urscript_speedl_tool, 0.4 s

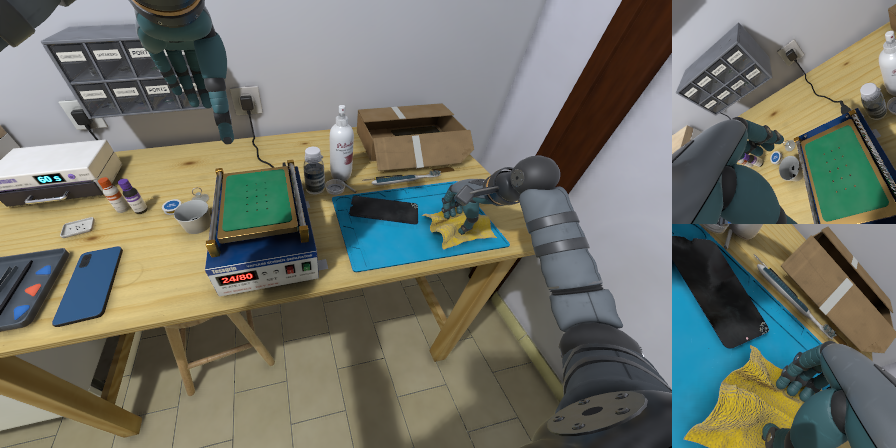R 273 457 467, 5 100 2, -27 -1 96, 38, tips 15 21 124, 21 74 125, 4 75 126, -12 75 122, -28 77 109. L -152 164 368, 0 100 0, 40 0 -92, 96, tips 15 12 123, 21 -106 124, 4 -106 125, -13 -107 122, -28 -104 102. Camera 1224, 0 71 71, 100 0 0

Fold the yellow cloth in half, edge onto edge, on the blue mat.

speedl(in_tool([-0.001, 0.004, 0.001, 0.00, 0.00, 0.03]), a=5) # right
rq_move(96) # right
set_thumb([0.000, -0.024, 0.000]) # right
set_index([-0.001, 0.020, 0.000]) # right
set_middle([0.000, 0.013, -0.001]) # right
set_ring([0.000, 0.014, 0.000]) # right
set_little([0.000, 0.011, 0.000]) # right
speedl(in_tool([0.000, 0.000, 0.000, 0.00, 0.00, 0.00]), a=5) # left
rq_move(0) # left
set_thumb([0.000, 0.000, 0.000]) # left
set_index([0.000, 0.000, 0.000]) # left
set_middle([0.000, 0.000, 0.000]) # left
set_ring([0.000, 0.000, 0.000]) # left
set_little([0.000, 0.000, 0.000]) # left
